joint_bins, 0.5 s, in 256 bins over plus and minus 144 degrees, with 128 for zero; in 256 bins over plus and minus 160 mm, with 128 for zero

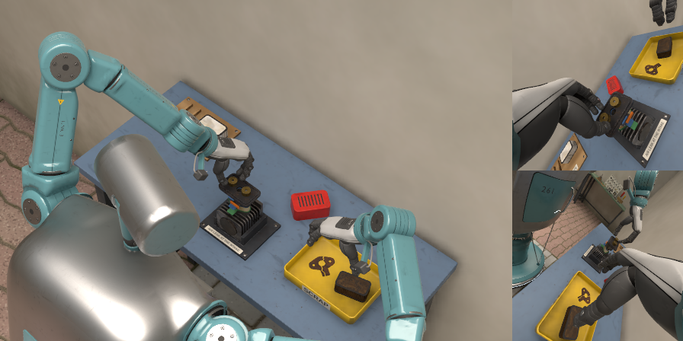R joints 117 66 -90 110 127 -74 -47, 438 -228 183, 0 1 -100, -1 100 1, 96, tips 15 -11 123, 21 104 124, 4 104 125. L joints 169 14 -143 129 88 -26 84, 456 71 177, 0 0 -100, -93 37 0, 26, tips 15 -26 124, 21 -67 126, 4 -67 126. Torso joints 209. Base. Camera -411 -739 1680, 48 41 -78, 66 -75 1

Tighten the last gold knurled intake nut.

128 128 128 128 128 128 128 255 128 128 128 128 128 128 128 128 128 111 123 148 115 140 80 167 69 128 128 128 128 128 128 128 128 128 129 128 128 128
